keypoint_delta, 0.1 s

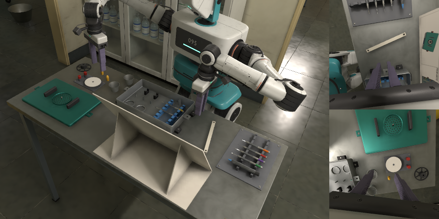R -270 729 1129, 0 100 0, -63 0 77, 70. L 184 762 871, -1 100 0, -55 -1 -83, 20. Base. Camera 1714, 3 66 75, 100 -5 0

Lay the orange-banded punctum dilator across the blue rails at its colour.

R500499500500501500500501500 L546500476503501501503501501 B500500500
